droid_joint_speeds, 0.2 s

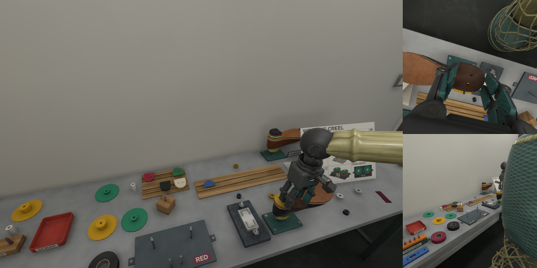R joints 140 64 36 131 -79 -72 -140, 542 -326 209, -1 0 -100, -25 97 0, 58. Torso joints 688. Base. Camera 139 -3 737, 84 -1 -54, -2 -100 0

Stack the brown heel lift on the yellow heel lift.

[-0.12, -0.07, 0.10, -0.10, 0.02, 0.02, -0.02, 0.55, -0.003, 0.000, 0.000, 0.00]
